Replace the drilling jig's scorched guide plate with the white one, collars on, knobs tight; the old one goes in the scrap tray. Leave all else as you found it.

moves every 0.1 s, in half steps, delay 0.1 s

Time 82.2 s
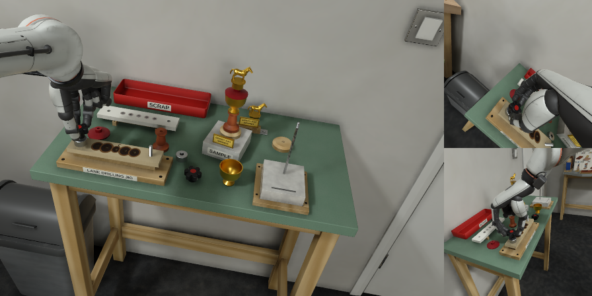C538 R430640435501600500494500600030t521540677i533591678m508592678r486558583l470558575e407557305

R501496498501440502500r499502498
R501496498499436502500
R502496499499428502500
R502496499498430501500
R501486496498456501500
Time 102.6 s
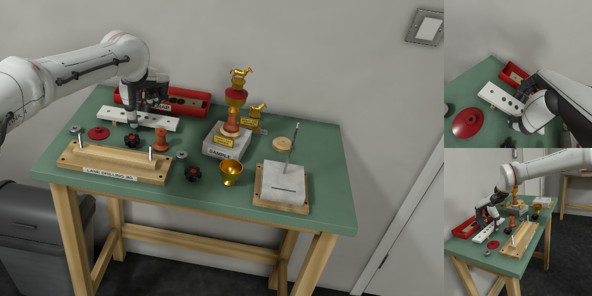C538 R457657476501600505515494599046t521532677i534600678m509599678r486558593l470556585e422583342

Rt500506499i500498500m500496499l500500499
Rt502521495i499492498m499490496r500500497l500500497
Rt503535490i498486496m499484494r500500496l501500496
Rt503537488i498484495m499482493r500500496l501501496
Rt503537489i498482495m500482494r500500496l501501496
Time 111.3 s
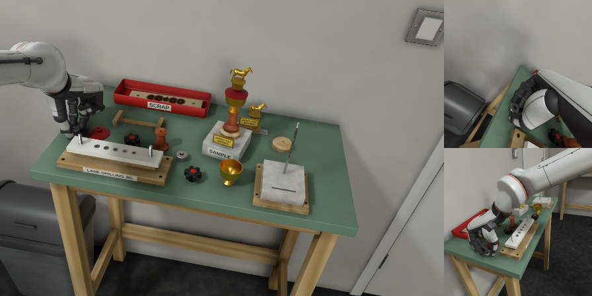C538 R418659459501600506514494599022t522541677i534586678m509583679r486557594l470555585e405566325

Rt500509498i499498499m500496498r500501498l500500498
Rt501514497i499496498m500494498r500500496l501500496
Rt501515496i499494498m500493497r500500496l501501496
Ri499493498r500500496l501501496
Rr500500496l501501496
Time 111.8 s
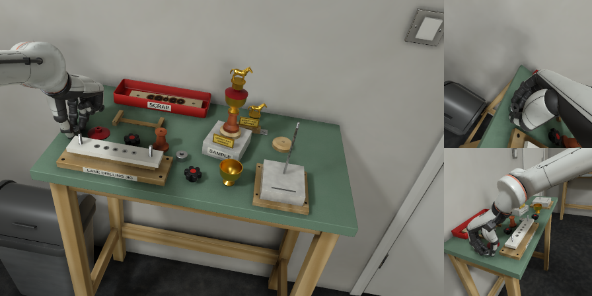C538 R419659459501600506514494599020t522542677i534585678m509582678r486557590l470556581e405566325

R501494498r500501496
R501478498r500501496l500501497
R501458496r500501496l500501497
R504430491
R510414480r499501497l500501497
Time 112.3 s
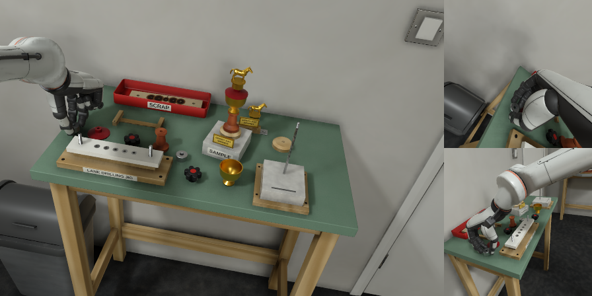C538 R419655459501600506514494599020t522543677i534585678m509582678r486558584l470557576e405565323

R521414458
R532430434r499502498l500501498
R542458412
R544484406
R537500423m500493498r500502498
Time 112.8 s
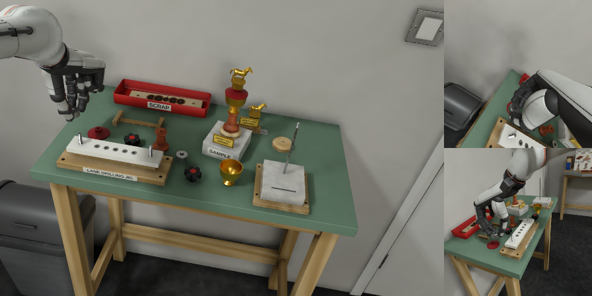C538 R425637446501600507514493599020t522543677i534585678m509582678r486559581l469559573e405558308

R524504450
R511504476
hold
hold
hold
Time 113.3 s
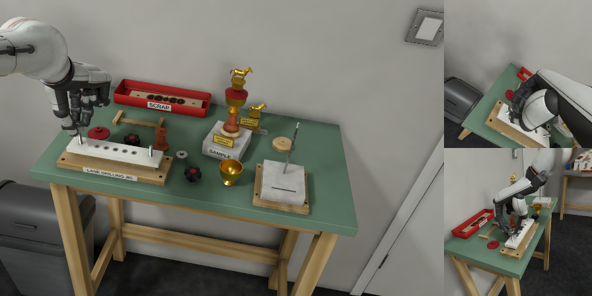C538 R430637434501600506514494599020t522543677i534585678m509582679r486561579l469559572e404556299

hold
R503502497498500499500
R505506497
R504510499
R502512499
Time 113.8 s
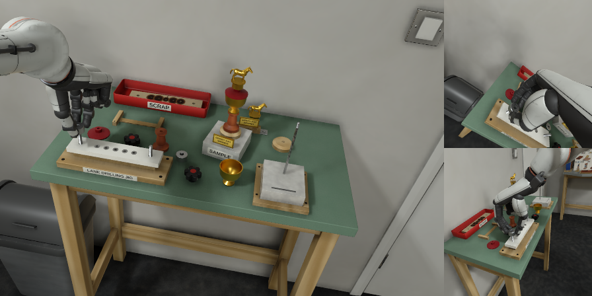C538 R430638434501600505514495599020t522543677i534585678m509582679r486561579l469559572e405556300

R501514498
R501516498
R499522496
R499526496
R501524496
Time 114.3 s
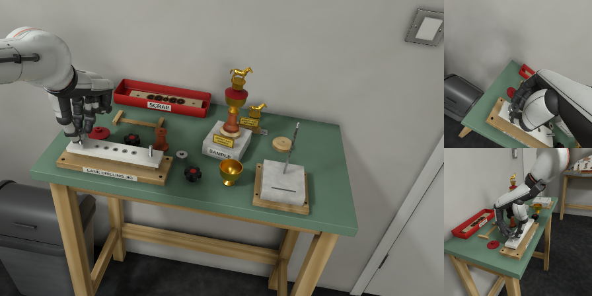C538 R431643434501600505514495599020t522543677i534585678m509582679r486561579l469559572e405556301

R501520496
hold
hold
hold
R499500498t501510498i499495499m499494498
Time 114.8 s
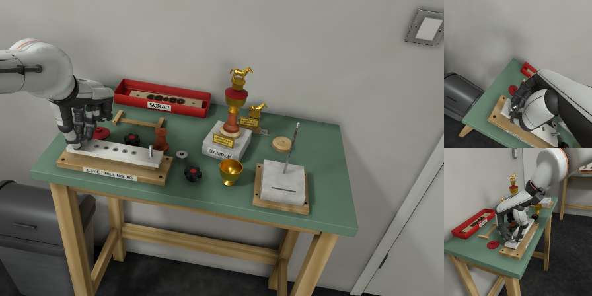C538 R431647434501600505514495599020t522543676i534585678m509583679r486561579l469559572e405556302

Rt500503499i500498499m500498499
R501500496t500499500i500501500m500501500
Rt500499500
Rt500498500i500502500m500502500
R501496498t500498500i500502500m500502500
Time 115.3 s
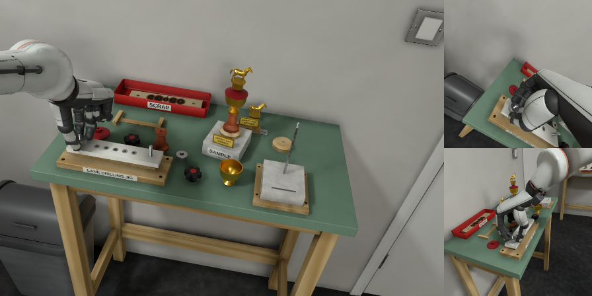C538 R431648434501600505514495599024t522541677i535588678m509584679r486561579l469559572e405556302

R501482498t500495500i500506500m500507500r500499502l500499502
R502462499t500490500i499512500m500516499l501496504
R516440500t500492500m500514499r500497508l501498507
R536434503t500497500i499506500m500508499r500498506l501499505
R570456508l501500503
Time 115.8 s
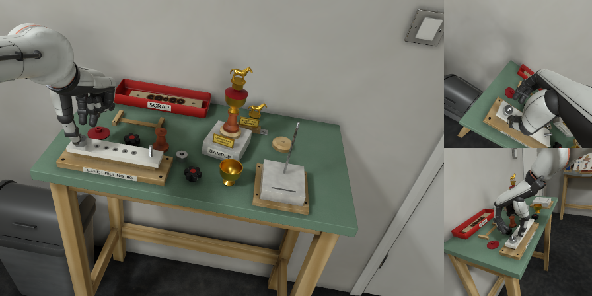C538 R433639435501600505514495599047t522532677i534600678m509600678r486558585l469556578e405556300

R598488512r500500503l500500502
R614508514l500500502
R616508514r500500503l500500502
R612506513502502501500r500500503l501500502
R612506513r500500503l501500502
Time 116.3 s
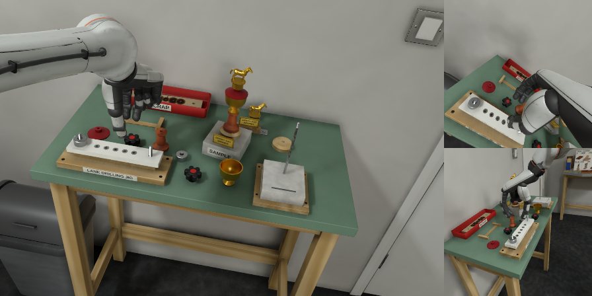C538 R463637438500600505514495599046t522533677i533600678m509600678r486558590l469556582e416561311

R610510513r500500503l501500503
R607520512r500499502
R589544509
R566566507
R536562503
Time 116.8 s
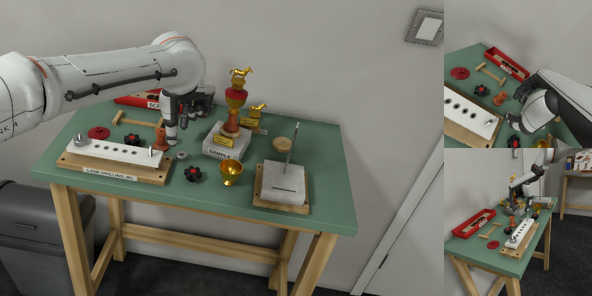C538 R487644441500600505514495599046t522533677i533600678m509600678r486557593l470556585e427568320

R512544501
R499522498
hold
hold
hold
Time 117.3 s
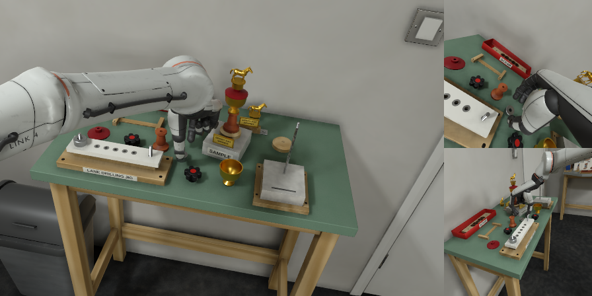C538 R491652442501600505515495599046t522533677i533600678m509600678r486557593l470556585e431571323

hold
hold
hold
R496498499
hold
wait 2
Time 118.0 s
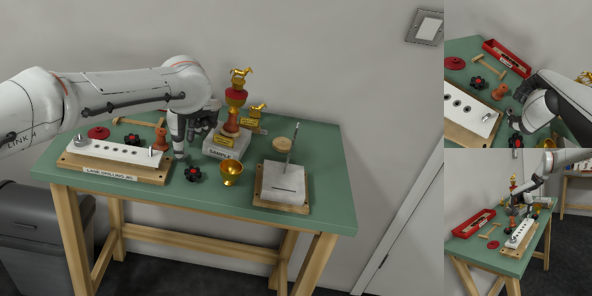C538 R490652442501600505515495599046t522533677i533600678m509600678r486557593l470556585e430571323

R496512499t499505500i500494500m500495500
R494524498501500498500
R494528498t500505500i500494500m500495500
R497522497t500504500i500494500m500495500
R497518497t500504500i500494500m500495500
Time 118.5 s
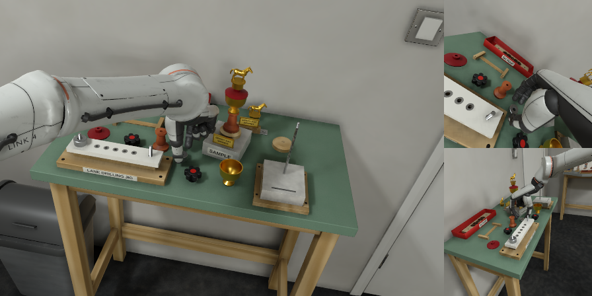C538 R490657442502600505515495599035t521538677i533593678m509595678r486557593l470556585e430571323

R498510499t500504500i500493500m500495500
R498504499t500505500i500493500m500495500
Rt500505500i500493500m500495500
Rt500505500i500493500m500495500
Rt500503499i500497499m500499499
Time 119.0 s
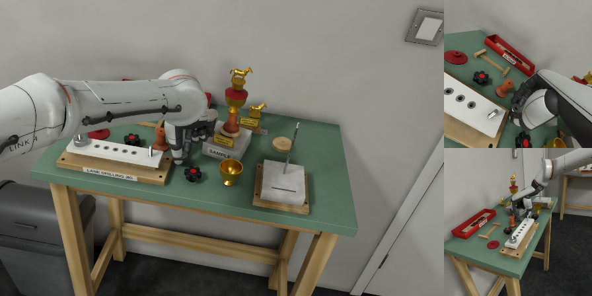C538 R489659442502600505515494599022t521542677i534584679m509588678r486557593l470556585e431571323

Rt501509497i499497498m499498498r500500498l500500498
Rt501514496i499495497m499496497r500500496l501500496
Rt501514496i499494498m499495498r500500496
Ri499493498m500494498r500500496l501501496
R501498498r500500496l501501496
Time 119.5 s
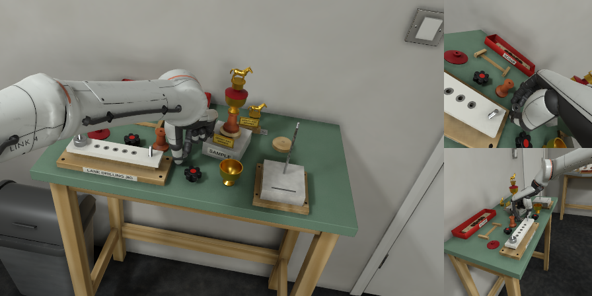C538 R489660442502600505515495599020t521544676i534583678m508587677r486557590l470556581e431571324

R501494498r500500496
R501482498r500501496l500501497
R499466498r499501496l500501497
R493442494
R485426488r499501497l500501497
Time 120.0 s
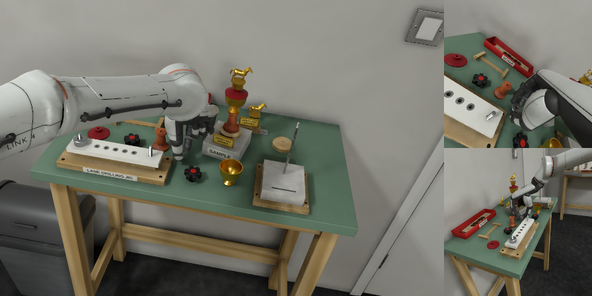C538 R489653441502600505515494599020t521544676i534583678m509587677r486557583l470558575e429570322

R469422477
R453432465
R442452454t502512497r500502499l500501499
R437472448
R449488458
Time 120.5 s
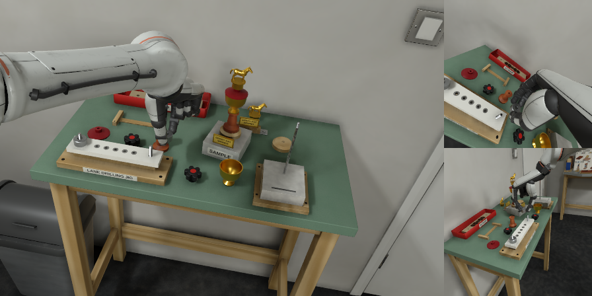C538 R476638432502600506515494599020t521544676i534583678m509587677r486559580l469559573e419561309

R466496472r500502499
R483500487
hold
hold
R501500498
